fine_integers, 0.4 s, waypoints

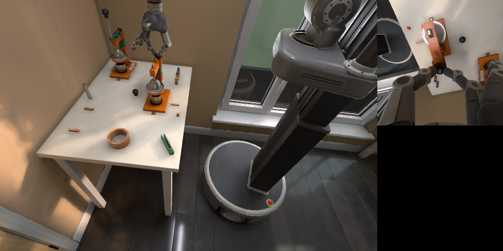R 665 23 1021, 0 0 -100, 100 -4 0, 15, tips 0 -20 175, 30 112 167, 0 18 176, -30 112 167. Base. Camera 254 767 1426, 18 -65 -74, -93 -35 8
66461,2313,102117,-22669,-21711,-44,1473,0,-2013,17477,3034,11248,16681,0,1790,17583,-3034,11230,16685,0,0,0

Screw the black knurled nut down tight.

66374,2355,101704,-29502,-10699,-3,0,0,-1798,17373,3034,11213,16731,0,1495,17550,-3034,11153,16743,-11,0,1
